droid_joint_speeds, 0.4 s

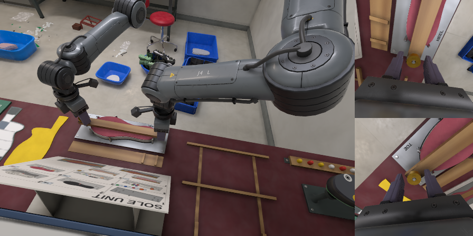R joints 31 -10 -18 54 -10 -86 18, 566 -39 70, 0 0 -100, -21 98 0, 46. L joints 71 39 -114 105 -58 -23 -71, 357 193 68, 0 -1 -100, -69 -73 1, 46. Torso joints 560. Base. Camera 580 458 646, -44 -39 -81, -76 64 10

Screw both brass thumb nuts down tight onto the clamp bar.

[0.05, 0.01, 0.15, 0.28, -0.06, -0.33, -0.07, 0.36, 0.17, 0.02, 0.11, 0.40, -0.32, 0.00, 0.40, 0.36, 0.000, 0.000, 0.000, 0.000]
